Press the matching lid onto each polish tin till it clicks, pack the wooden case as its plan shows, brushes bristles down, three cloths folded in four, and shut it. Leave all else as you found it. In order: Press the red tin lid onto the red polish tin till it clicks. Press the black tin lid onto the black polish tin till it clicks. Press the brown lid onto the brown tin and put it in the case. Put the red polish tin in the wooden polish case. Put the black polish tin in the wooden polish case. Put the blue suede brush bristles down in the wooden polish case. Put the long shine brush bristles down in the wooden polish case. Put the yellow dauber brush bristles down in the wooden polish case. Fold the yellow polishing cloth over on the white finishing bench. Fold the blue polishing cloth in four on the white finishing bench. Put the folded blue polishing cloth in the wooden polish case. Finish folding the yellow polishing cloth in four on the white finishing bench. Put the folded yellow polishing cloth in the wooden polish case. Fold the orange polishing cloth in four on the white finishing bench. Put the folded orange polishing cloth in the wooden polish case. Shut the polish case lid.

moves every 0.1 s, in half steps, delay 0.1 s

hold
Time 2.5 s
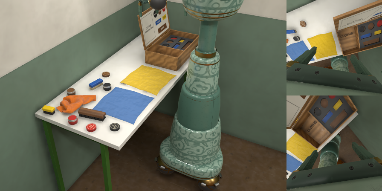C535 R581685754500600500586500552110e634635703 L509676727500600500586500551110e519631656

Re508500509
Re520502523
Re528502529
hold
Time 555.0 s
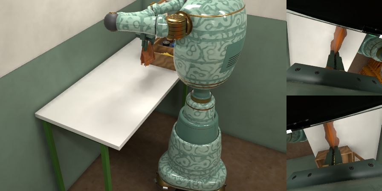C535 R513715701493600504411492544004e572663745 L502715679492600504590509456003e463646620

hold
hold
hold
hold
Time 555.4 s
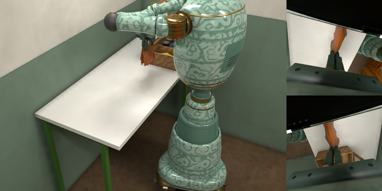C535 R513715701493600504411492544004e572663745 L502715679492600504590509456003e463646620

hold
hold
hold
hold
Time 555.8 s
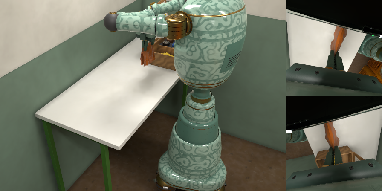C535 R513715701493600504411492544004e572663745 L502715679492600504590509456003e463646620

hold
hold
hold
hold
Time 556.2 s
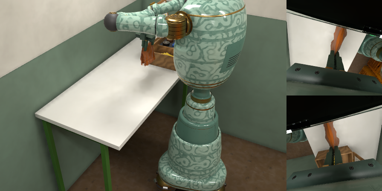C535 R513715701493600504411492544004e572663745 L502715679492600504590509456003e463646620

R503496505 L503498505
R507494514 L505496515
R512492529502502501500 L511492528500502503500
R517490541502502504500 L516488540
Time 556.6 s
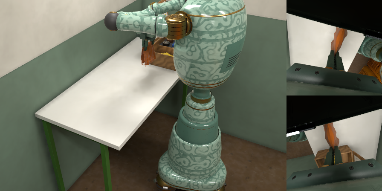C535 R514714704493600505411491544004e574662747 L503715682492600504589509456003e464645624

R522488551e542502528 L521486552502502504500
R526486559502502504500 L525486560502502504500
R526486562 L525484563502502504500
R525484560502502504500 L526484562502502504500
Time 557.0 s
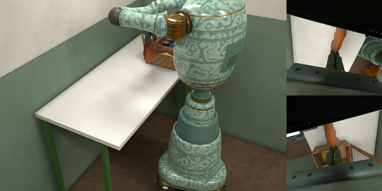C535 R518712716490599506412488545004e584662753 L507712694489599505588512455003e469643636

R525486560502502504500 L525484563503502505500
R526486562503502503500 L525486563
R526488562503502503500 L525488563503502503500
R525490560502502504500 L525490563503502503500
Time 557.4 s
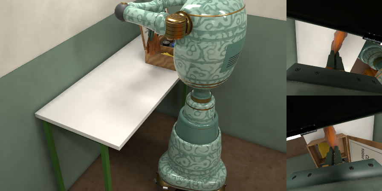C535 R524709730487599507413485546004e594660759 L513709709486599506587515454003e476642647

R525496560502502504500 L525494563503502505500
R525498563503500503500 L525498563
R524500565503500503500 L525500563503500503500
R524502565503500503500 L524502565503500503500
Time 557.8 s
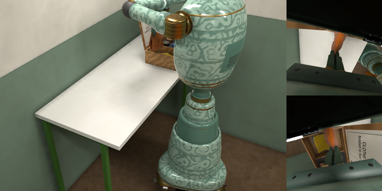C535 R528708742485598508413483546004e605661762 L517709721484599507587517453003e486643657

R524504565503500503500 L524504565503500503500
R522506564503500503500 L522506564505500504500
R517516560502500504500e537520500 L517516560503500505500
R511530554503500505500 L509530555503500505500
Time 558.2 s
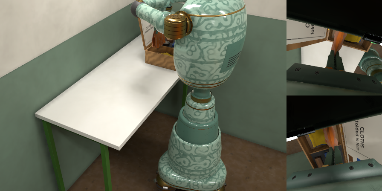C535 R532710755483598509413480546004e613663762 L521711734482598509586520454003e497646666

R501546543503502505500 L498546543503500505500
R490554531503502505500 L488556529505500507500
R484554518503500505500 L484556518505500507500
R485548511505500504500 L485550511
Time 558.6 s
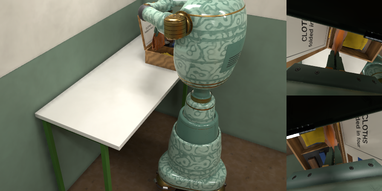C535 R531721762479597511414476546004e615669761 L520721741478597510586524454003e505654669

R490534505503500503500 L489536507503500503500
R495522503 L492524503
R499510502502500501500
hold
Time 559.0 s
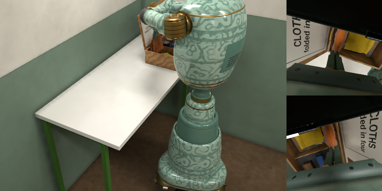C535 R530726763478597512415475546004e614672760 L518727742477597512585525455003e507657669

hold
hold
R500498500
hold
hold
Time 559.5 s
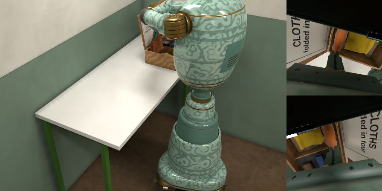C535 R530726763478597513415474546004e614672760 L518726742477597512585525455003e507657669

hold
hold
hold
R501502498 L501504498
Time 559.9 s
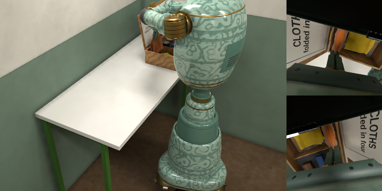C535 R530726763478597513415474546004e614672760 L518726742477597512585525455003e507657669

R501508498 L501510498
R501518498 L501518498500500503500
R501526498499500502500 L503526497
R510530495 L511530493
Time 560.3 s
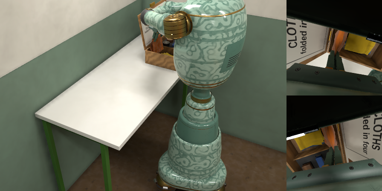C535 R530730763477597512415474546004e615674759 L518730742477597512585526455003e508659669

R519528490 L519530490
R526524485 L526526485
R530522483 L531522482
R531520482 L530520483
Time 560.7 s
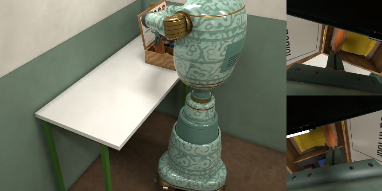C535 R534735761477597512415474546004e619676758 L523736740476596512585526455003e509663669

R531522482 L530522483
R530524483 L530524483
R529524485 L530524483
R529524485 L527524484
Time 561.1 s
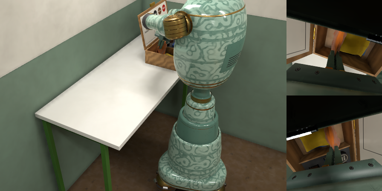C535 R541740757477597512415474546004e625678757 L529741736476596512585526455003e510665669

R529526485 L527526484
R529528485 L529528485
R526528485 L529528485501502498500
R527528484500500497500 L527528484500502497500
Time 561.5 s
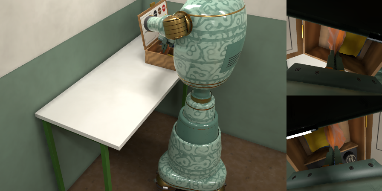C535 R547747754477597512415474546004e630679756 L536748733477597512585526454003e512669668

R529528485498500496500 L526526485498500496500
R529526485498500496500 L529528485
R529526485498500496500 L529528485497500497500
R527528484498500496500 L527528484
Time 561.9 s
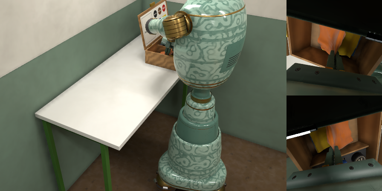C535 R552752751480597511414477546004e633681755 L541753730479597511586523454003e515673668

R527528484498500496500 L527526484498500496500e512528492
R527522484497500495500 L527522484500500494500e508526491
R526514485497500495500 L524516484497500495500e506518492
R519508490 L520508488498500496500
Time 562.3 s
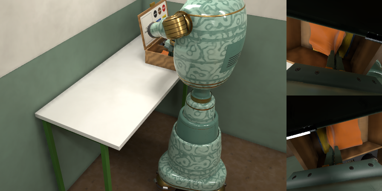C535 R558757748483598509413481546004e635681754 L546758727482598509586520454003e518677667

R514506493497500497500 L514504493498500496500
R507502498498500499500 L505502497
hold
R500498500
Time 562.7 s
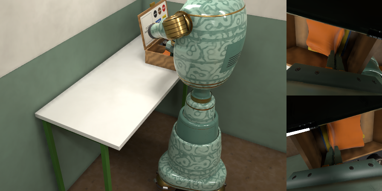C535 R559758747484598508413482546004e636681754 L548758726484598508587518454003e518678666

hold
R500498500500500500506 L500498500500500500510
L500498500500500500507
hold
hold
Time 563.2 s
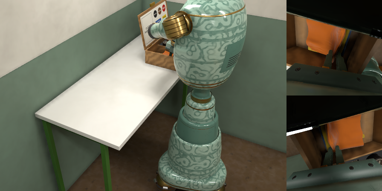C535 R559758748484598508413482546010e636681754 L548758726484598508587518454010e518678666

hold
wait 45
R500500500500500500508 L500500497500500500508
hold
hold
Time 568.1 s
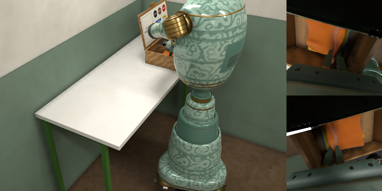C535 R559758748484598508413482546018e636681754 L548758726484598508587518454018e518678666

R500498497
hold
hold
hold
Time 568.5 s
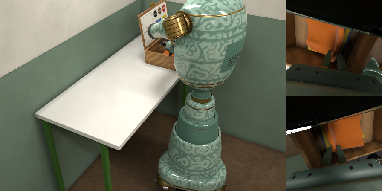C535 R559758747484598508413482546018e636681754 L548758726484598508587518454018e518678666

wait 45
R504498498500500497500 L503496500
R507494498 L507492498498500499500
R511488493500500494500 L512484495497500495500
R515480492498500493500 L514478493495500493500
R515472492495500490500 L512472492497500492500
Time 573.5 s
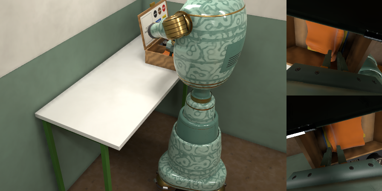C535 R561755746488599507413486547018e637680755 L550755725487599506587514453018e517677667

R514468493495500490500 L514468493497500492500
R508464494 L510464495497500495500
R507464495498500496500 L507464495498500496500
R503462497 L503462497
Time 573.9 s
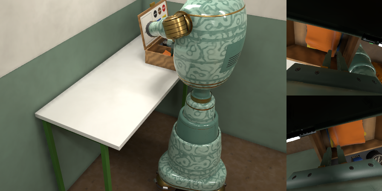C535 R564748745492600505412491547018e637676756 L552748724492600505588510453018e514674667

R501462498 L501462498
R498462499 L500460500
R500462500 L500462500
R499462502 L500462500
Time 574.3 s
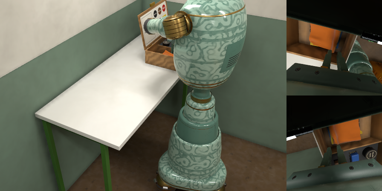C535 R564740745493600505412491547018e638673758 L552740724492600505588509453018e511669668

R500462500 L498462499
R498466499 L498466499
R498470499 L500472500
R500478500 L500478500
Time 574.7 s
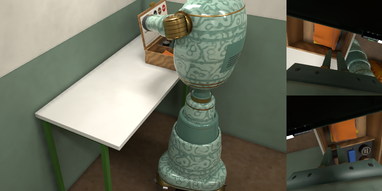C535 R563733745493600505412491547018e638670759 L552734724492600505588509453018e509665668

R501486498 L500486500
L501494498
hold
hold
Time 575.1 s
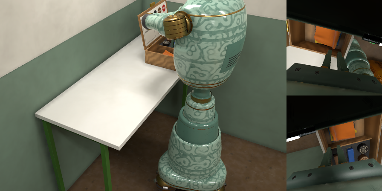C535 R563732745493600505412491547018e638669759 L552732724492600505588509453018e509664669

hold
R497502500 L497502500
R496506502 L495506503
R492514503 L490514505
R488520505 L488520505
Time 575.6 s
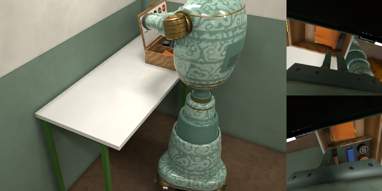C535 R563733746493600505412492547018e637670759 L551733725492600504588509453018e509665668

R482526508 L482526506
R479530509 L479530509
R479530509 L479532509
R479530509 L479532509
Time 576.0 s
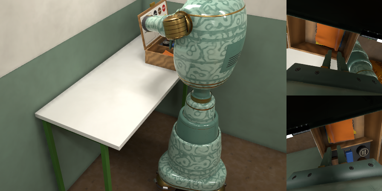C535 R559739748493600504412492547018e633674758 L548739726492600504588509453018e510669667

R479530509500498503500 L479530509500500500500
R481532510 L479532509
R481530507 L482532508
R484530507500500500500 L484532507500500500500
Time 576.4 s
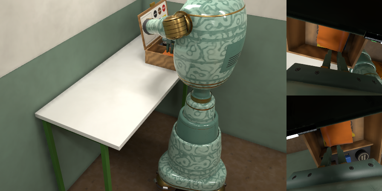C535 R555745750492600504412491546018e629678757 L543745728492600504588509453018e511673666

R489534504 L489532504
R496538502 L496536502
R501538498 L500538500
R504534498 L504536498
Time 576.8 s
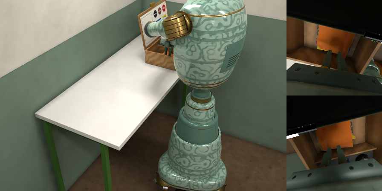C535 R553753750492600504412491546018e627681755 L542753729492600504588508453018e514677666

R515522492 L515524492500500500500
R526510485 L527510484
R534502482 L533502480
R534502482 L533502480e503498503
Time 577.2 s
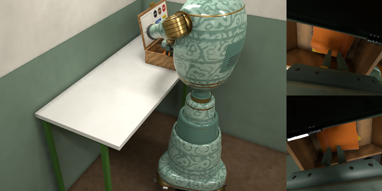C535 R557757748492600504412491546018e631682755 L546757727492600504588509453018e516679665

R526508485 L527508487
R518516489 L519514490
R510516495 L510516495
R504512498 L503512497
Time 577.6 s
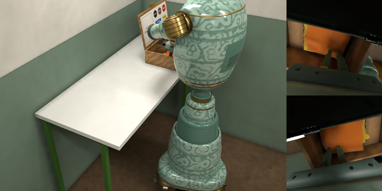C535 R561759746492600504412491546018e634682754 L550759725492600504588509453018e518680665

L501506498
hold
hold
hold
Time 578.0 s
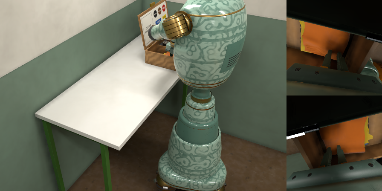C535 R562760746492600504412491546018e634683754 L550761725492600504588508453018e518680665

hold
R500492500 L500492500
R500484500 L500484500
R500472500500502500500 L498470499
R498460499500502500503 L497460500500500500503
R496448502500500500503 L493448502500500500503
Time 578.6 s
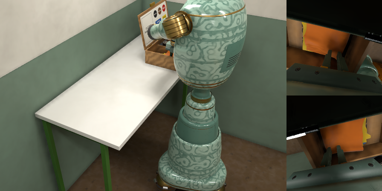C535 R561755746492600504412491547021e635680755 L550755725492600504588509453019e516678666

R492442503500500500503 L490442505500500500504
R488440505 L489440507
R486440507500500500503 L486440507500500500503
R485440508 L484440507
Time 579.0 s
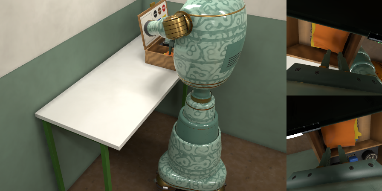C535 R560744747492600504412491547027e634675757 L548745726492600504588509453026e510671667

R484442507 L485442508500500500503
R484446507 L486446507
R488454505498500499503 L488454505
R492466503 L492468503
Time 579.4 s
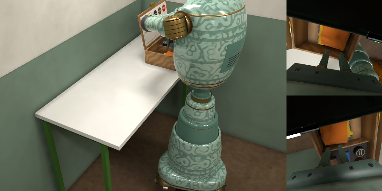C535 R556732749492600504412491547030e632671760 L545732727492600504588509453029e507665667

R496480502 L496480502
R497490500 L499490502
hold
hold
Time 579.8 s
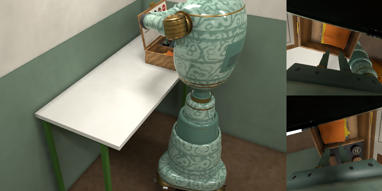C535 R555729749492600504412492547030e631670760 L544729728492600504588509453029e506663668

hold
R500496500500504500500 L500498494
R500490503499508502506 L498494490500500500503
R499480504496514502500 L493490484498500499500
R499470507493522505511 L491488477
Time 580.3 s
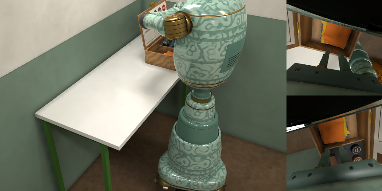C535 R555728749492600503414491551036e631669760 L544729727492600504588509453032e504663667

R498464509492528503500 L491486471498498496500
R497460510490532505505 L489484467498498496503
R497456510490532505500 L486482467498500496500
R498458512490534505505 L486482467498500496500
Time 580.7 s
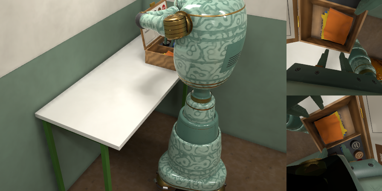C535 R555720751489599499427492568046e633664761 L541726721495600503588506453035e497661664

R497458513490534505500 L487484466498500496500
R495460512490532505506 L487484466497500497503
R492460512490532505500 L487484466495500496500
R490460515490534505504 L487486466
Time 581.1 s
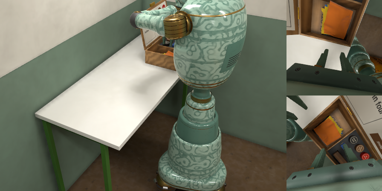C535 R554711754484599495448496585057e635660762 L538722713498600501588503453038e491658659

R487460518490532505500 L489486464498500496500
R482460521494532508504 L487486463498498496503
R474458528497532510500 L484488460
R467454532500532513503 L483490459
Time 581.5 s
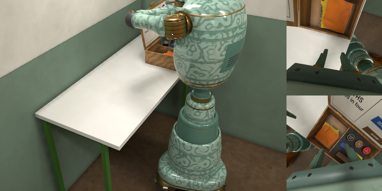C535 R551703758479597494467498594065e634657763 L536720706500600501589500454041e484656654

R460454537500532513500 L484490457499498502500
R456458539501532514504 L484490457499496502503
R453460539501532514500 L483492459500496500500
R453458539501532514503 L484494457498496499500
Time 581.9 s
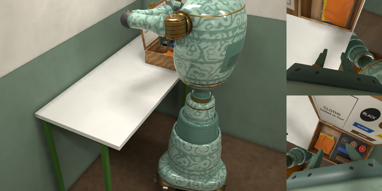C535 R541693767468595501493497600072e630655764 L532717697500600501590501456044e478654648

R455458540501532514500 L484494457
R455458540501534514504 L482492456499496502503
R455460540502532513500 L482492456
R455460540502532513503 L484494457500496500500
